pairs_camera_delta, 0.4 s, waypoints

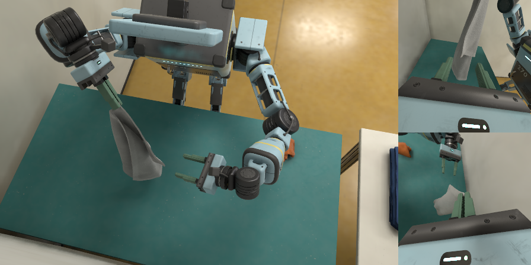R -213 -74 812, 45 80 39, -15 50 -85, 3. L -48 105 987, -89 -19 41, 36 -85 39, 54. Base. Camera 2106, -4 -42 -91

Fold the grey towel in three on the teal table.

R: position x=+0 y=+0 z=-1 rotation rx=-0.1 ry=-1.5 rz=-3.3 grip=-3 | L: position x=-10 y=+11 z=-4 rotation rx=+0.1 ry=+1.2 rz=+2.6 | base forward=+0 left=+0 turn_left=+0.0
